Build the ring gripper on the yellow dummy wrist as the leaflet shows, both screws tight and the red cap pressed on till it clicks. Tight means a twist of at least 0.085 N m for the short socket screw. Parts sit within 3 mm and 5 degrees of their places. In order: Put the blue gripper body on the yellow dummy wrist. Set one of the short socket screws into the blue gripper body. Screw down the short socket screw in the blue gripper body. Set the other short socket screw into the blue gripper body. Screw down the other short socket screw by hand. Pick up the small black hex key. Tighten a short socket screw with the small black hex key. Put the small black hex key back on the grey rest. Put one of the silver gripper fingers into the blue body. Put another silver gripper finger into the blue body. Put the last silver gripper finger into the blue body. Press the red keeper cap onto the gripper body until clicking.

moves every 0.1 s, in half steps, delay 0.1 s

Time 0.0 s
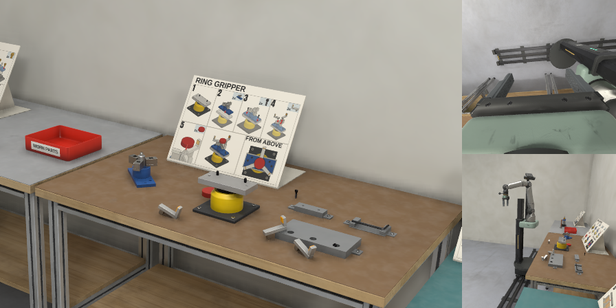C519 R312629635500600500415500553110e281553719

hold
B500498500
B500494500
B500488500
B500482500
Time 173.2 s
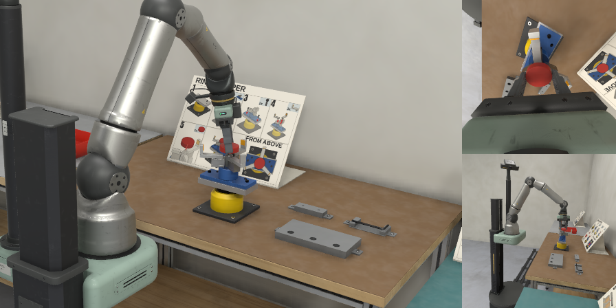C519 R507664741517598500503500600052e466562668

R500510500
R500510500
R500510500
R500512500
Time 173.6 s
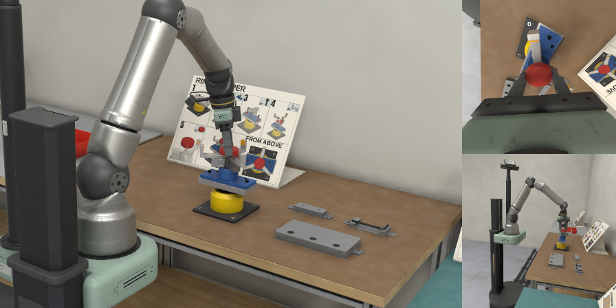C519 R507667741517598500504500600052e467563669

R500514500e512506502
R500518500499500502500e513506503
R500520500
hold
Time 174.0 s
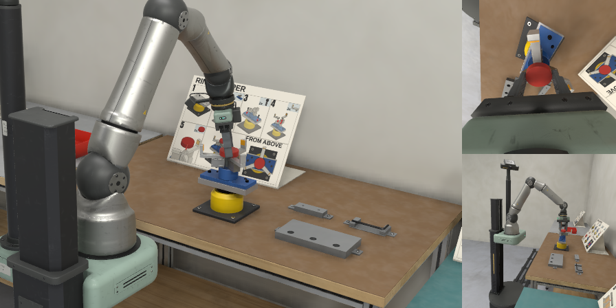C519 R507667741518598500504500600052e468563669

R502502501500500500500
R500502500
hold
hold
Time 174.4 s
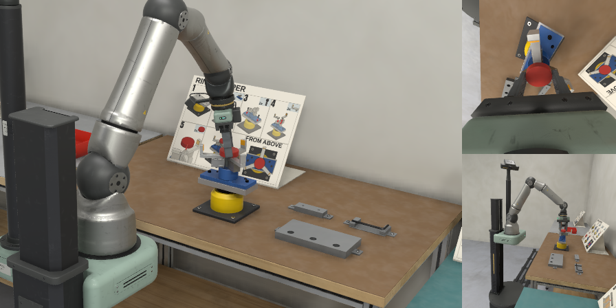C519 R507667741518598500504500600052e468563669

hold
hold
R500502500499500502512
hold
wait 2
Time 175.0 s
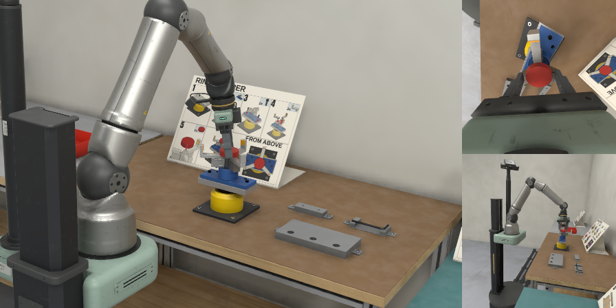C519 R508667740517599499504500600064e468563669

hold
hold
R497482500
R493462499
R491442492502500501500
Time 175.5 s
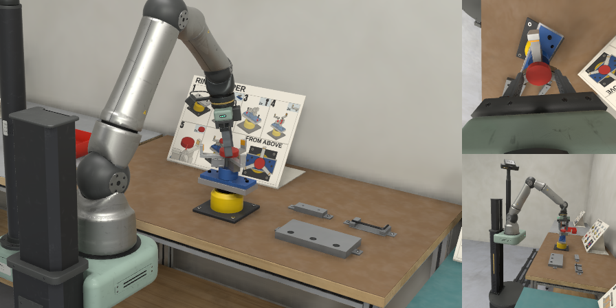C519 R507663740517599499504500600064e467562667

R487430484500500503500
R475428461501500508500
R461434443500500513500
R457442432500500516500
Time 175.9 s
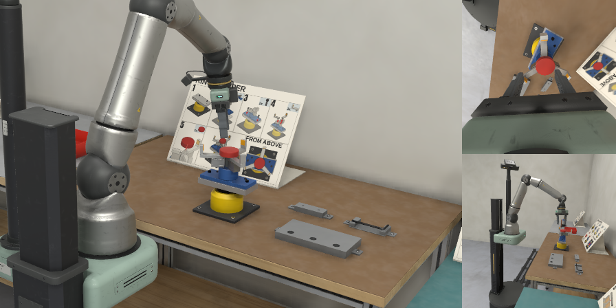C519 R503650734513599500504500600064e461558660

R457452432500500516500
R462462441500500513500
R470470455500500510500
R481482472499500507500
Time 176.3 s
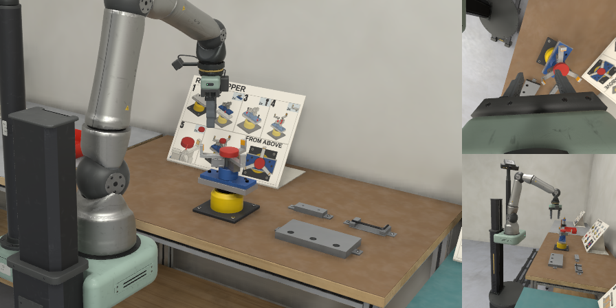C519 R493639720503600501503499600064e448552645

R489490481
R495494491
R497496495499500502500
hold
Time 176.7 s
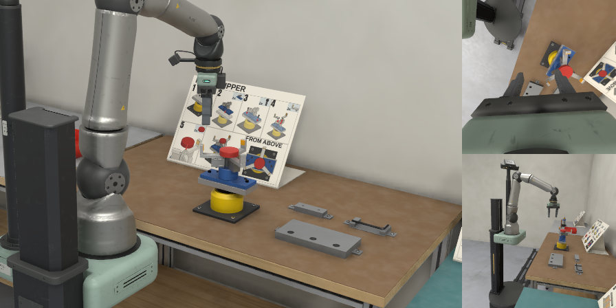C519 R491637717501600500503500600064e446552643

hold
hold
hold
hold
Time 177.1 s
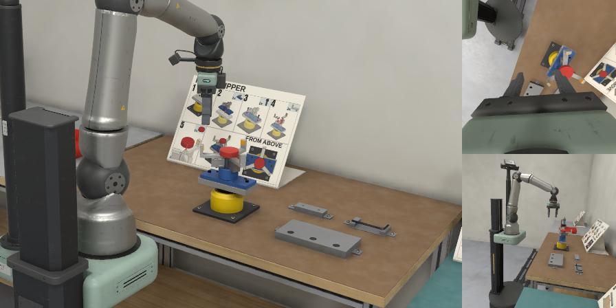C519 R491637717500600500503500600064e446552644

hold
hold
hold
hold
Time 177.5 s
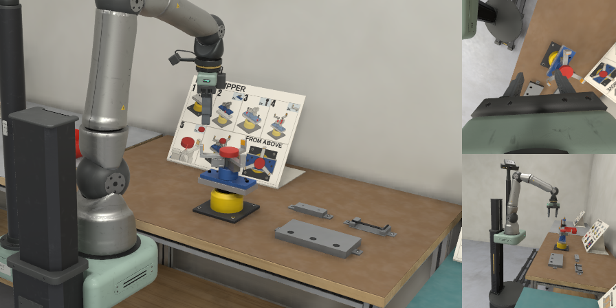C519 R491637717500600500503500600064e446552644

done
